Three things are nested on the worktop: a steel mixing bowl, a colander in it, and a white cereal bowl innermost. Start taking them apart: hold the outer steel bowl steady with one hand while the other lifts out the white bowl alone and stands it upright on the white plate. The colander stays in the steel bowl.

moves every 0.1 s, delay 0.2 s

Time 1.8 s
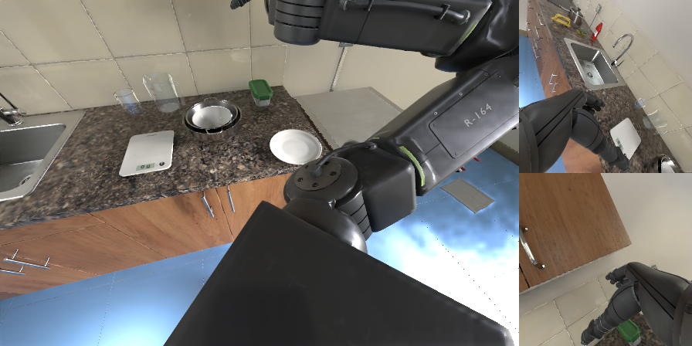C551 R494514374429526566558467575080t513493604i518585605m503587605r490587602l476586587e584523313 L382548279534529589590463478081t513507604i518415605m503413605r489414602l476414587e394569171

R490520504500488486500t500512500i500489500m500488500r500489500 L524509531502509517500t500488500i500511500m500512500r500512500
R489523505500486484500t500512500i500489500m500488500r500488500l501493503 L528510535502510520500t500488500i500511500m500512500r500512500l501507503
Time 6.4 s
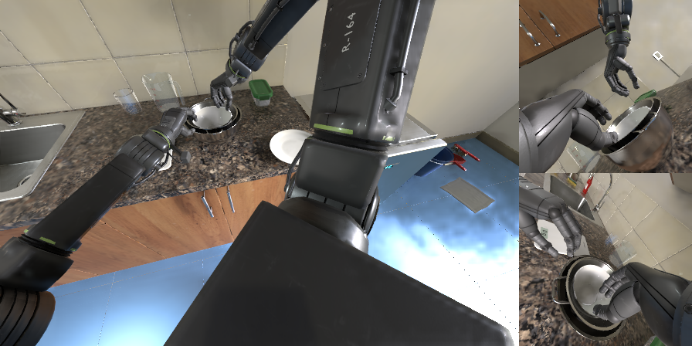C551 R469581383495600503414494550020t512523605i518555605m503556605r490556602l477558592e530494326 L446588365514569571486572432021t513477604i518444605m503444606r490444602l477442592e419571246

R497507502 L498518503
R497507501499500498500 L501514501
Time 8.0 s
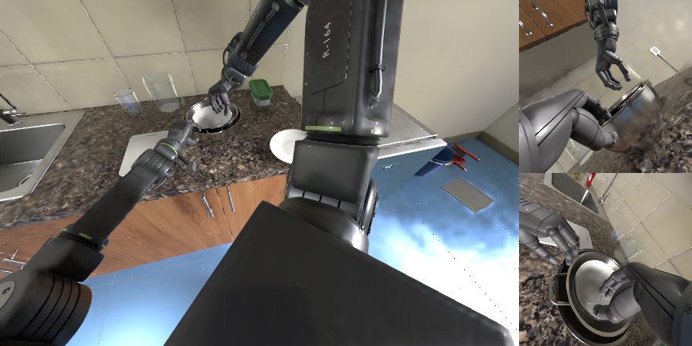C551 R466587385500600500414500550020t512523605i518555605m503556605r490556602l477558592e524497330 L446598368514569571485572433021t513477604i518444605m503444605r490444602l477442592e425575249

R501509502498500497500 Lt500496500l500506500
R501510503e495508509 L501499501t500496500m500499500l500506500
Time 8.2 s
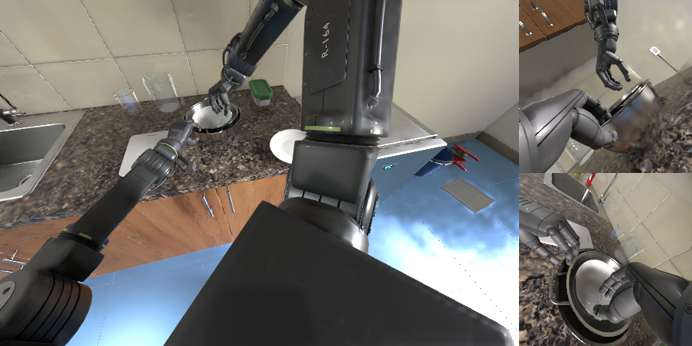C551 R466588386501600500414501550020t512523605i518555605m503556605r490556602l477558592e523497331 L446598368514569571485572433017t513473604i518444605m503444605r490444602l477446592e425575249

R501510503498500497500e495508509 Ll500506500
R501510501 Lt500496500l500505500
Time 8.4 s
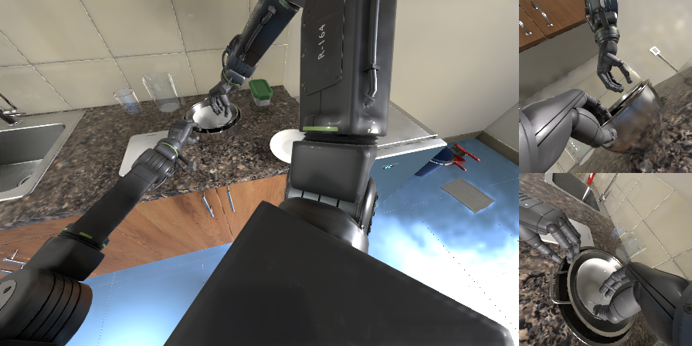C551 R467589386502600499414503550020t512523605i518555605m503556605r490556602l477558592e522498332 L446598369514569571485572432015t513472604i518444605m503444606r490444602l477450592e425575249

R501511500 Lt500496500m500499500
R502511498
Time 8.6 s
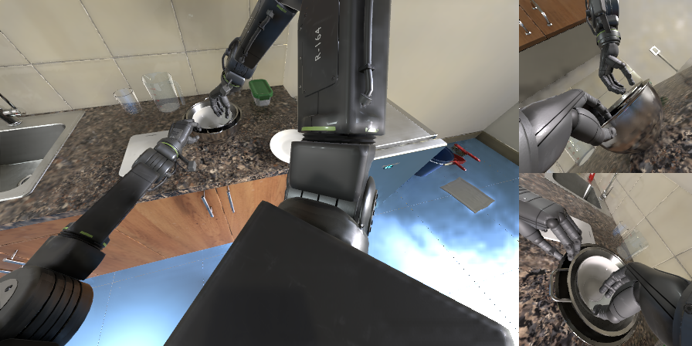C551 R467592387504600497414505550020t512523605i518555605m503556605r490556602l477558592e522499333 L446598369514569571485572432012t513469604i518444605m503445605r490444602l477454592e425575249

R502511498 Lt500496500
R502510498 Lt500498500i500501500l500498500
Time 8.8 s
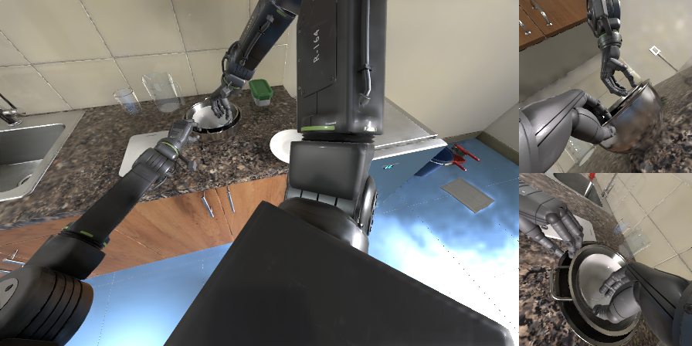C551 R467593387505600497414506550020t512523605i518555605m503556605r490556602l477558592e522500334 L446598369514569571485572432010t513467604i518444605m503445605r490444602l477455592e425575249

R501509498 Lt500492497i500506499m500502500r500502500l500493500
R499509499 Lt502480490i499513496m500506498r500503499
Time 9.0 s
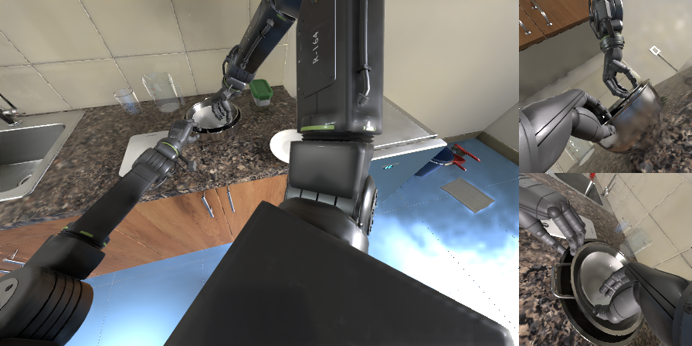C551 R467596387505600497414505550020t512523605i518555605m503556605r490556602l477558592e522501335 L446598369514569571485572432008t513465604i518445605m503445605r490444602l477455592e425575249

R498509500 Lt504470481i499518493m500510497r500505499l500496500
R497510501 Lt505473481i499518492m500509496r500505498
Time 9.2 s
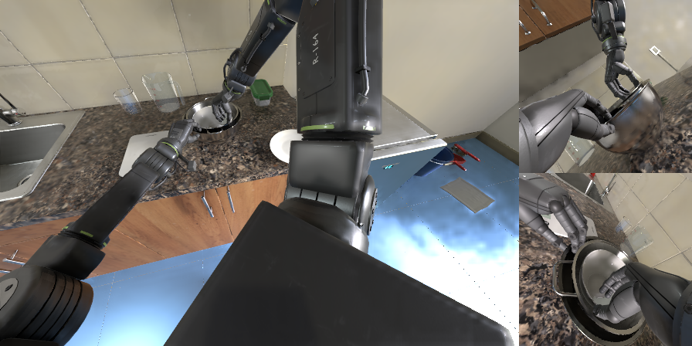C551 R467597387505600497414505550020t512523605i518555605m503556605r490556602l477558592e522502336 L446598369514569571485572432000t513460602i518448605m503446605r489445602l477451592e425575249

R497512501 Lt504474483
R497511501
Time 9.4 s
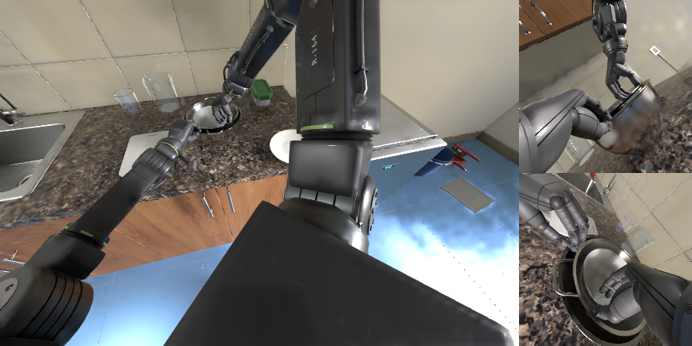C551 R466599387505600497414506550020t512523605i518555605m503556605r490556602l477558592e521503337 L446598369514569571485572432000t513458601i517449604m503447604r489446602l477449592e425575249

Lm501508497
Rt501500499 Lt505475483
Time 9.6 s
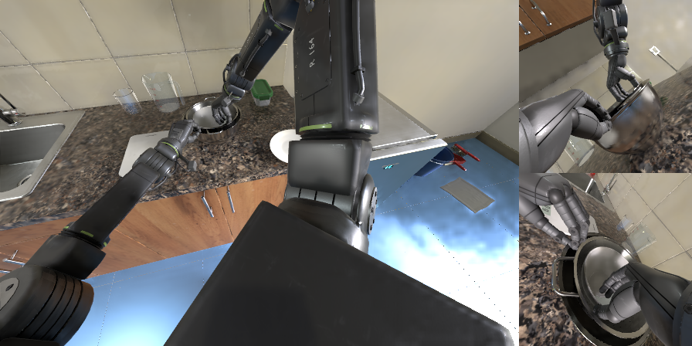C551 R466601387505600497414506550020t512523605i518555605m503556605r490556602l477558592e521505338 L446598369514569571485572432000t513458601i516449604m503448604r489446602l477450592e425575249

R500500498
hold
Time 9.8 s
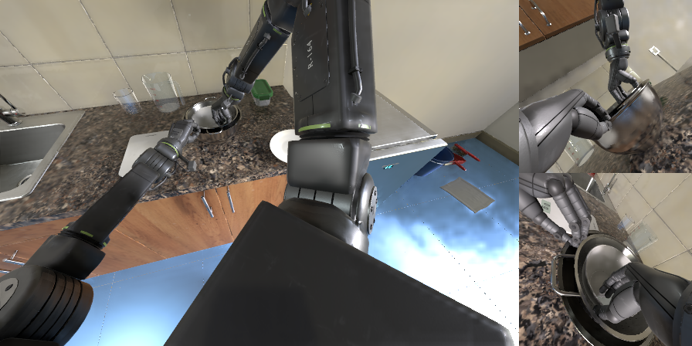C551 R465602388505600497414505550021t512522604i518555605m503556605r490556602l477558592e520505338 L446598369514569571485572432000t512458601i516449604m503448604r489446602l477450592e425574249

hold
Rt501501500
hold
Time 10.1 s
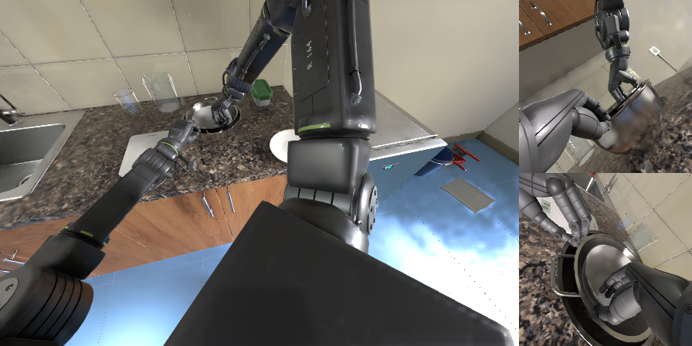C551 R465602388505600497414506550020t513523605i518555605m503556605r490556602l477558592e520505338 L446598369514569571485572432000t512458601i516449604m503448604r489446602l477450592e425574249

Rt501502500
L500498497
hold
hold
Rt500502501
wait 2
R500500498501500501500t500504500i500498500m500497500r500497500l500497500
R501500498t500502499i500495500m500495500r500495500l500495500
R501500498502500502500m500495500r500495500l500495500
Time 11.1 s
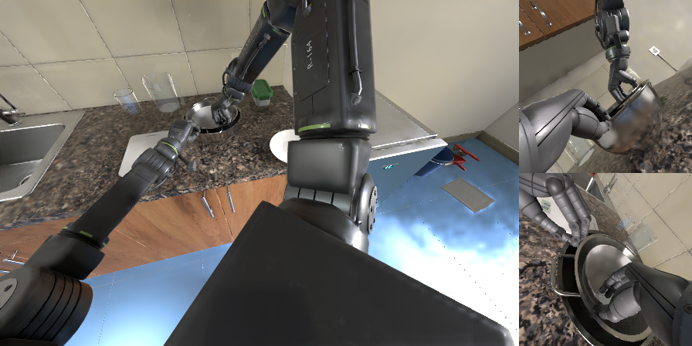C551 R465602388505600497414506550020t513523605i518555605m503556605r490556602l477558592e521505338 L446598369514569571485572432000t512458601i516449604m503448604r489446602l477450592e425574249

R502500498502500503500i500495500m500494500r500494500l500494500
Ri500495500m500494500r500494500l500494500
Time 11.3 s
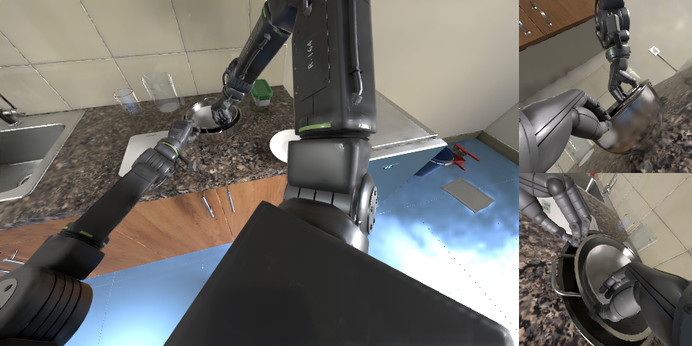C551 R466602387504600498414505550016t513524605i518553605m503552606r490553602l477555592e521506338 L446598369514569571485572432000t512458601i516449604m503448604r489446602l477450592e425574249

R502499498501500503500t500499500i500495500m500494500r500494500l500494500 L501498498
R502499498501500502500t500499500i500495500m500494500r500494500l500494500
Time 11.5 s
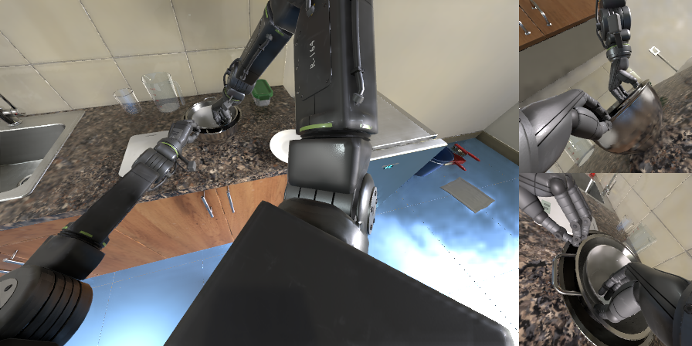C551 R466602387502600499414502550012t513524604i518549605m503548606r489549602l477550592e523506339 L446598369514569571485572432000t512458601i516449604m503448604r489446602l477450592e425574249

Ri500495500m500495500r500495500l500495500 Lt505476484
R501500498t500504499i500497499m500499499r500495500l500495500
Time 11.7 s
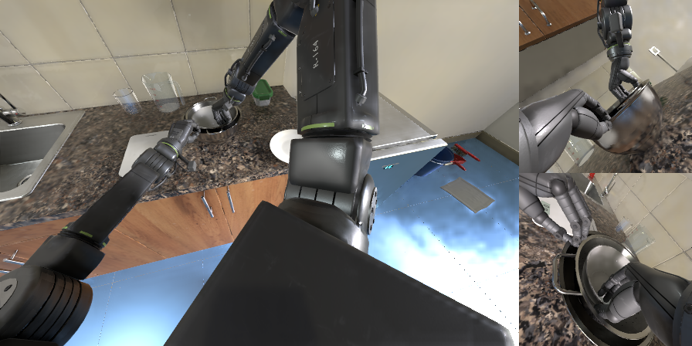C551 R466602387501600499414501550009t513524604i518546605m503545606r489545603l477547592e525506339 L446598369514569571485572432000t512458601i516449604m504448604r489446602l477450592e425574249

Rt501515496i499494497m500497498
Rt503527489i499488494m500495496 L500498498
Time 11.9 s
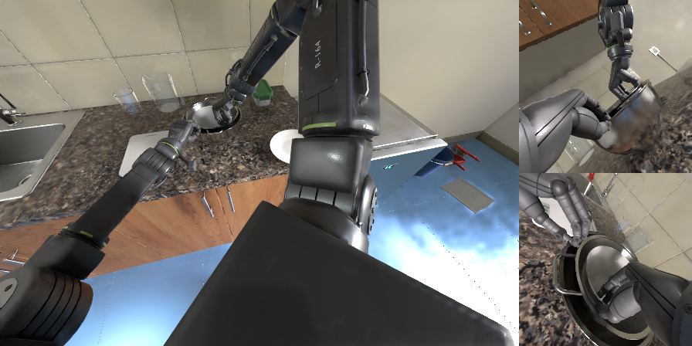C551 R466602387501600500414501550006t513524604i518544606m503543606r489543603l477544592e525506339 L446598369514569571485572432000t513458602i516449604m504448604r489446602l477450592e425574249

Rt505535481i499485491m501492495r501494497l501497499
R500498499t504532483r501493496
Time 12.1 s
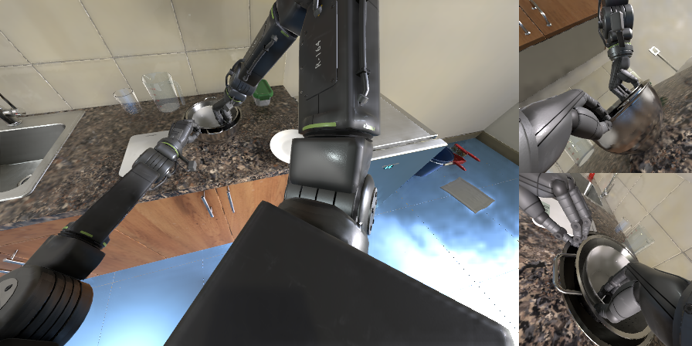C551 R466602387501600500414501550000t513529604i517542604m503541604r489542603l477543592e525506339 L446598369514569571485572432000t513458602i516449604m504448604r489446602l477450592e425574249

R500495499t504533482i498483491m501492496l501497499
R501492499501501502500
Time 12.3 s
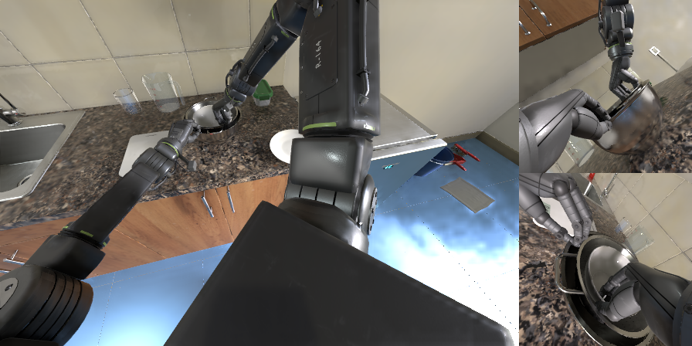C551 R466602387501600500413501550000t514529603i517541603m505540603r489541603l477542592e525506339 L446598369514569571485572432000t513458601i516449604m504448604r489446602l477450592e425574249

R502488498503501504500
R503484497505501508500r502494497l500498499 L501499497
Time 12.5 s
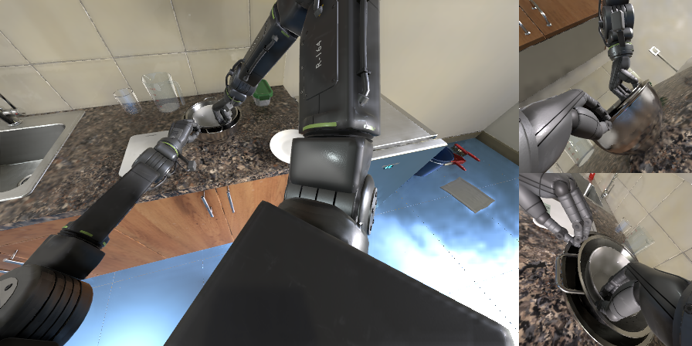C551 R466601387500600500413501550000t514529604i517541604m505540604r489541602l477541592e526506339 L446598369514569571485572432000t513458601i516449604m504448604r489446601l477450592e425574249

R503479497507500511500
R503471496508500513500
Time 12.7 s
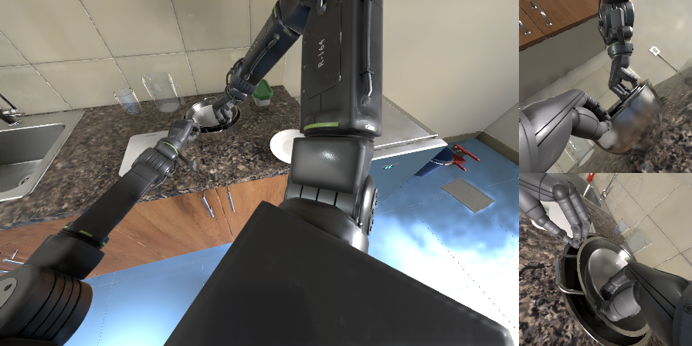C551 R466599387497600502414496551000t514529604i518541604m505540604r489540602l477541592e529506338 L446598369514569571485572432000t513458601i516449604m504448604r489446601l477450592e425574249

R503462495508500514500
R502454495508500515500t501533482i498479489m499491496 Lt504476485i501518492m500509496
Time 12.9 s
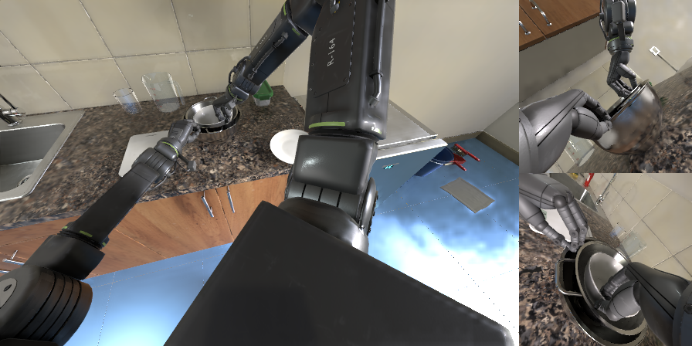C551 R467595387490599506414488550000t515531603i518542604m505539604r489540602l477540591e536506337 L446598369514569571485572432000t513458601i516449604m504448604r489446601l477450592e425574249

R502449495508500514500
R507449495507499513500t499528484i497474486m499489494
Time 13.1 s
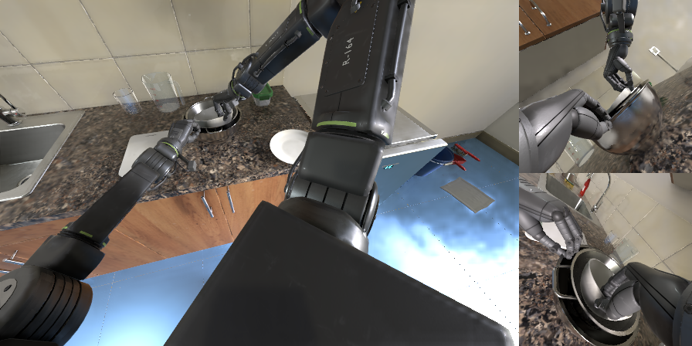C551 R466588386481598511416479549000t516534602i518544606m505540604r489540602l477540591e544507335 L446598369514569571485572432000t513458601i515449604m503448604r489446601l477450592e425574249

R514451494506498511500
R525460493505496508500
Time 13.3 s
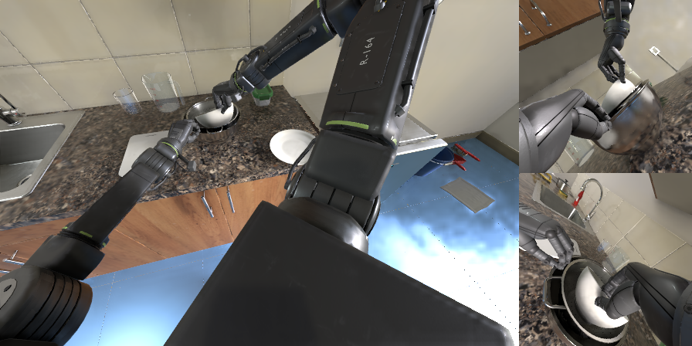C551 R467580386474595515418470548000t516533603i517544606m504539605r489540602l477539591e550506332 L446598369514569571485572432000t512458602i514449604m503448604r489446601l477450592e425574249

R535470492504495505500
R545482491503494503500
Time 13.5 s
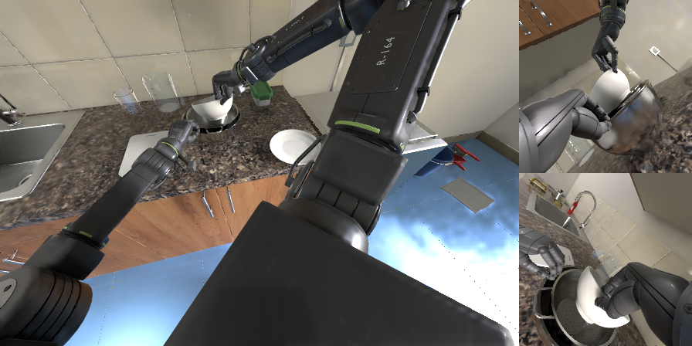C551 R469574386470594517419465546000t516533603i518544606m504539605r489539602l477539591e556506328 L446598369514569571485572432000t512458602i514449604m503448604r489446601l477450592e425574249

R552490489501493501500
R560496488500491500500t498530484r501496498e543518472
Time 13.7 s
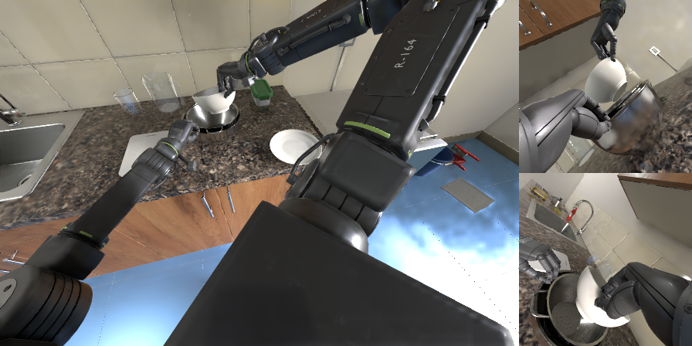C551 R476569384466592518418462542000t516533603i518543606m504539605r489539602l477539591e563507324 L446598369514569571485572432000t512458602i514449604m503448604r489446601l477450592e425574249

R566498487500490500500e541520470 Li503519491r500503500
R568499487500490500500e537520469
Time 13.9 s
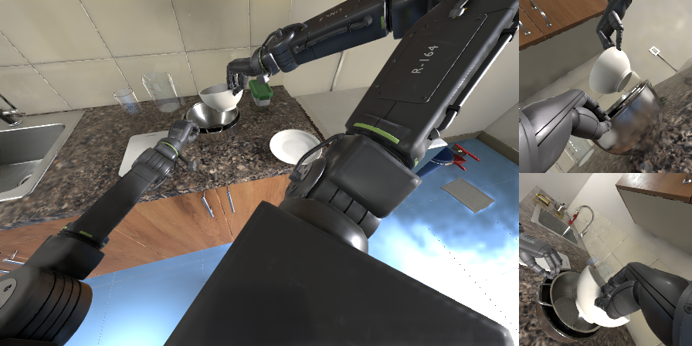C551 R486568383465592517416461539000t516532603i518543606m504539605r489539602l477539591e570509319 L446598369514569571485572432000t512458602i514449604m503448604r489446601l477450592e425574249

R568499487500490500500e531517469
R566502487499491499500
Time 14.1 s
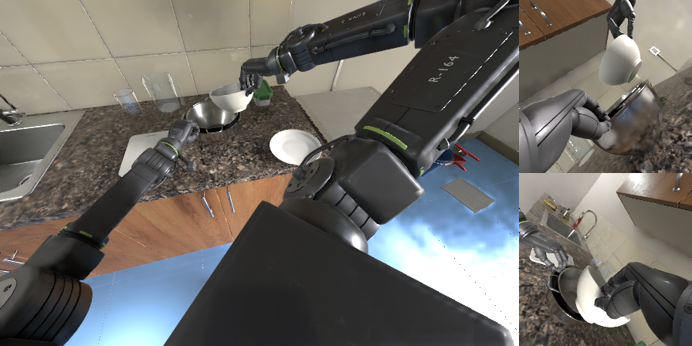C551 R497568381464592515414461534000t516532603i518543606m504539605r489539602l477539591e577513313 L446598369514569571485572432000t512458602i514449604m503448604r489447602l477450592e425574249

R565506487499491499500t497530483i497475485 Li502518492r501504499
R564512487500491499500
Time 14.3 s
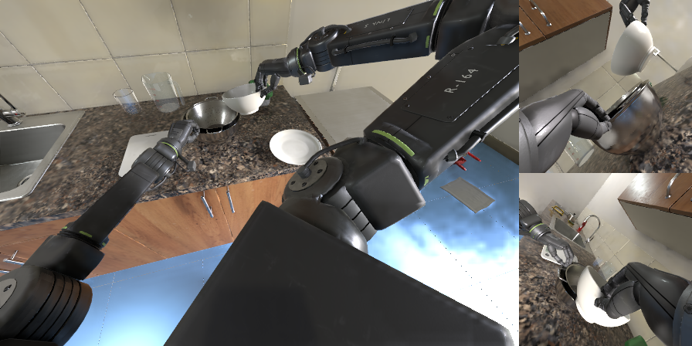C551 R505568379463592513413461530000t516532603i518543606m504539605r489539602l477539591e582516308 L445598369514569571485572432000t512458602i514449604m503448604r489447602l477450592e424574249

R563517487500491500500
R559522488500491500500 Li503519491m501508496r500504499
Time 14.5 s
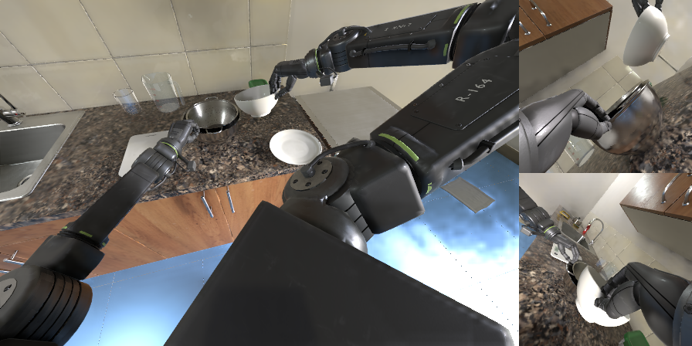C551 R515569377463592511412461526000t516532603i518543606m504539605r489539602l477539591e585518304 L445598369514569571485572432000t511458602i513450604m503448604r489447602l477450592e425574249

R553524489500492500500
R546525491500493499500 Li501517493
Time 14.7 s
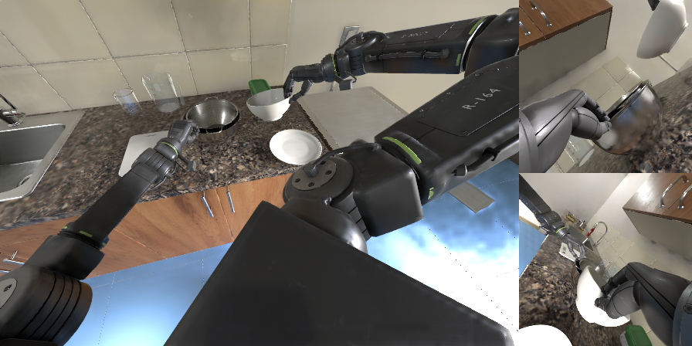C551 R528574375462592509410461520000t516532603i518543606m504539605r489539602l477539591e587521301 L445598369514569571485572432000t512458602i516450604m503448604r489447602l477450592e424574249

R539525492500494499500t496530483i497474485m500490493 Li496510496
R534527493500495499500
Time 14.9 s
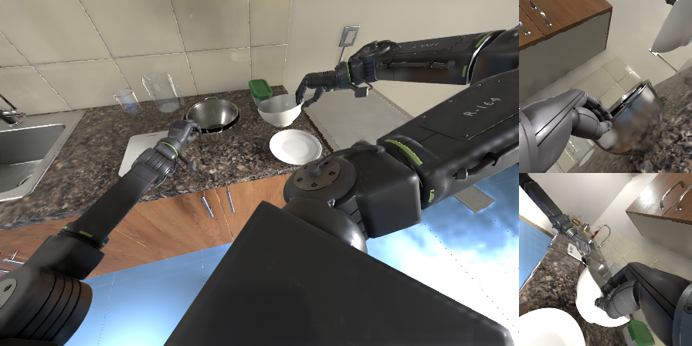C551 R534577374461592507410460517000t516532603i518543606m504539605r489539602l477539591e589524301 L445598369514569571485572432000t513459602i523451604m503449604r489447602l477450592e424574249

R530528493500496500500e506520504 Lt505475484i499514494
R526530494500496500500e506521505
